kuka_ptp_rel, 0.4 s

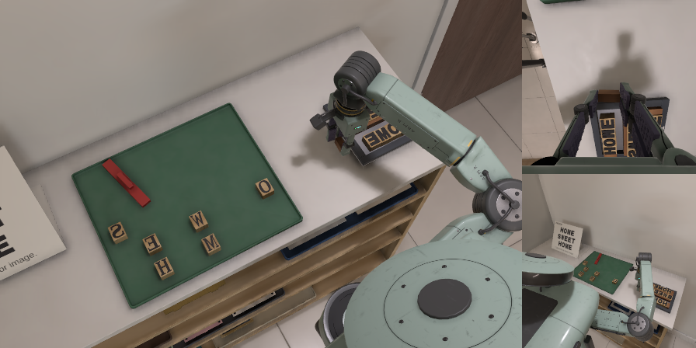R joints 96 105 -73 108 -69 101 -60, 572 -278 76, 0 1 -100, 97 -24 0, 35. Torso joints 568. Base. Camera 147 267 1226, 36 -27 -89, -61 -79 -1

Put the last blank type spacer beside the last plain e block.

PTP_REL {A1 3.82, A2 1.02, A3 -2.53, A4 -3.85, A5 -0.54, A6 -1.39, A7 -11.97}
GRIP(0.0)
